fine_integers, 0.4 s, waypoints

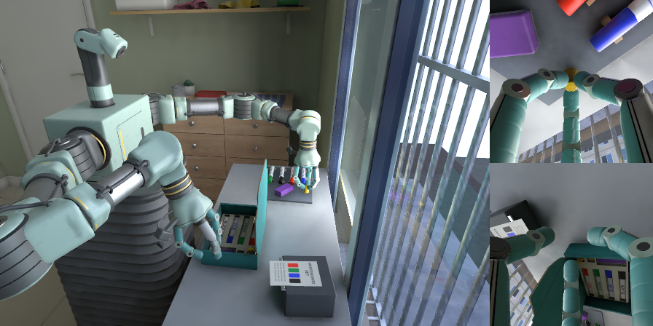R 408 -303 159, 34 0 -94, -66 71 -24, 39, tips 0 -28 146, 24 14 146, -24 14 146. L 636 213 38, 4 -3 -100, 25 97 -2, 9, tips 0 12 146, 11 -6 146, -11 -7 146. Base. Camera 573 -820 626, -14 89 -44, 99 15 -2
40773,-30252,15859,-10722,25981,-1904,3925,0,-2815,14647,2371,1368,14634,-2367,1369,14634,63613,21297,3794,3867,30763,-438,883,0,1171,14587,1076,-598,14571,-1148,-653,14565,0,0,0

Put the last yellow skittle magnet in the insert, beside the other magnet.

40784,-30263,15853,-10722,25981,-1907,3961,0,-2797,14604,2403,1383,14645,-2400,1384,14645,60785,20082,8977,3850,30614,-552,0,0,443,14188,118,-107,14020,-227,-127,14004,-11,-2,0
